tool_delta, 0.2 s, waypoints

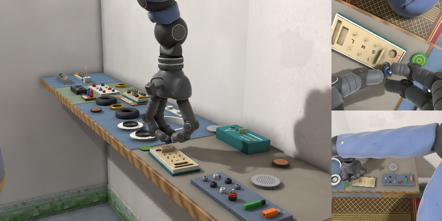R 12 325 928, 0 100 0, -75 0 67, 5, tips 0 -17 159, 15 15 160, -15 7 158. Camera 361, 0 26 97, 100 0 0

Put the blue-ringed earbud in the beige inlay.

R499498506500500497495t500504498i500495498m500501500
